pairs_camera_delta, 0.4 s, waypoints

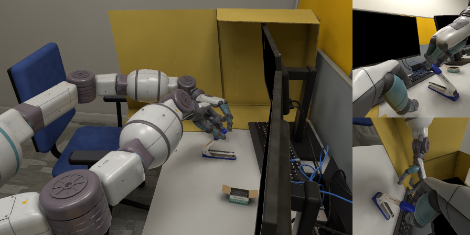R 161 50 1122, 73 62 29, 15 -55 82, 11, tips 21 36 153, 23 80 155, 9 55 83. L 182 44 1250, 28 95 -15, -76 32 57, 28, tips 21 -25 153, 22 -91 155, 8 -54 93. Camera 671, 1 -89 -46

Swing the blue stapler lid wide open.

R: position x=+0 y=+0 z=+0 grip=-11 thumb thumb_x=+1 thumb_y=+6 thumb_z=-1 index index_x=+1 index_y=-6 index_z=-1 middle middle_x=+0 middle_y=+0 middle_z=-1 | L: position x=+14 y=+11 z=-17 rotation rx=-12.6 ry=-11.7 rz=+6.6 grip=+1 thumb thumb_x=+0 thumb_y=+0 thumb_z=+0 index index_x=+0 index_y=+0 index_z=+0 middle middle_x=+0 middle_y=+0 middle_z=+0
